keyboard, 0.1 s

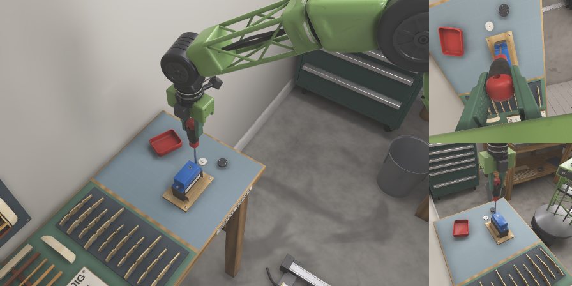R -63 799 663, 0 100 0, 81 0 -58, 31. Base. Camera 1886, -1 79 62, 100 1 0

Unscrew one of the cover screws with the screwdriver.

> q8 x31
